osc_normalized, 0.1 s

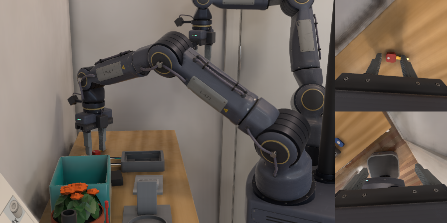R 420 -149 248, 0 0 -100, 0 -100 0, 110. L 630 182 20, 0 0 -100, -21 -98 0, 44. Base. Camera -126 1185 476, 43 -86 -26, -89 -45 0

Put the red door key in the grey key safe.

[0.000, 0.000, 0.000, 0.000, 0.000, 0.000, -1.00, 0.003, -0.005, 0.001, 0.000, 0.000, 0.000, 0.93, 0.000, 0.000, 0.000]
